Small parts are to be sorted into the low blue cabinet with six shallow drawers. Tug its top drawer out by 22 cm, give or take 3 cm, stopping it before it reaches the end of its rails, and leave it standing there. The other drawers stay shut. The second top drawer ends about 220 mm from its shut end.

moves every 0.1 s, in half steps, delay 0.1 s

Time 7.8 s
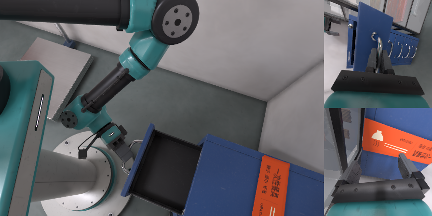C569 R568627209500600500490500599094 L467662267562532428465593512012

L463500518
L478500513
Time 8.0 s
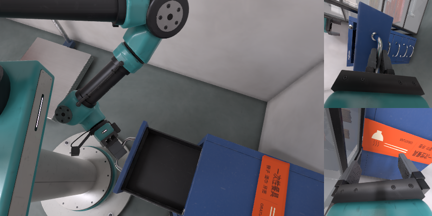C569 R568627209500600500490500599094 L463662268562532428466593512012

L490500508
hold
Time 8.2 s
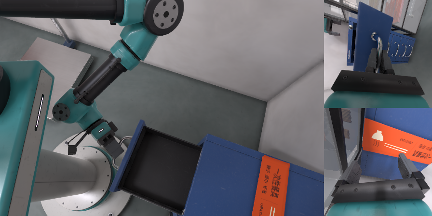C569 R568627209500600500490500599094 L462662269562532428465593512012

L499500504
hold
L499500504504500501534
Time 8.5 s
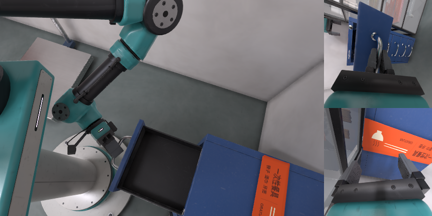C569 R568627209500600500490500599094 L462662269562532428465593512012

hold
hold
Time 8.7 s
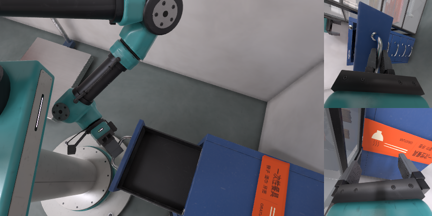C569 R568627209500600500490500599094 L461662269562533429465593512022

hold
hold
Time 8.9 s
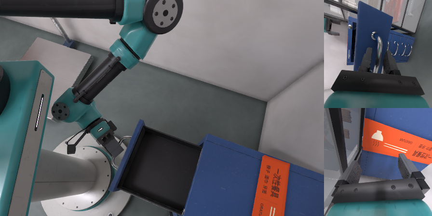C569 R568627209500600500490500599094 L461662270562533429465593513040

hold
L500500502
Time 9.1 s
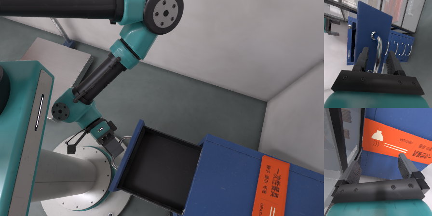C569 R568627209500600500490500599094 L461662270562534429465593513046

L490496510
L476492522
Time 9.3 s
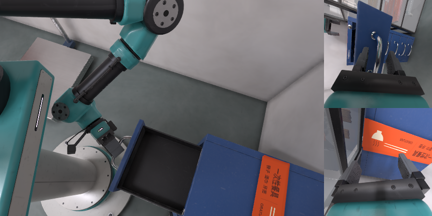C569 R568627209500600500490500599094 L461662270562534429465593514046

L459490529
L446490532
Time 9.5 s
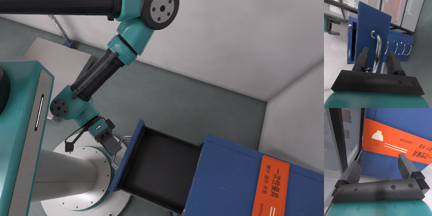C569 R568627209500600500490500599094 L458661273562534429465593514046

L434494527
L434500517
